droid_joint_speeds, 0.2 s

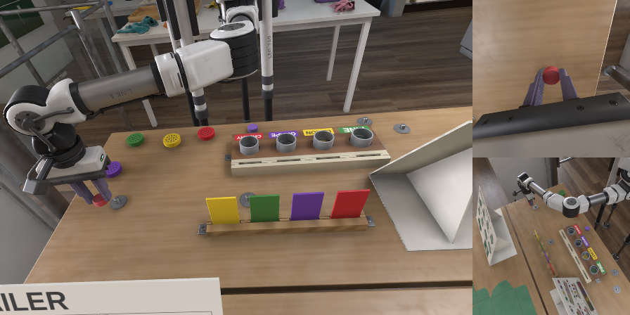R joints 19 95 93 74 84 88 102, 588 -511 59, 0 -1 -100, -25 -97 1, 29. Torso joints 628. Base. Camera 1045 -323 478, -70 22 -68, 38 92 -9

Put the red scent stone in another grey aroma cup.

[-0.67, 0.09, -0.08, 0.90, -0.05, -0.01, -0.23, 1.00, 0.000, 0.000, 0.000, 0.00]
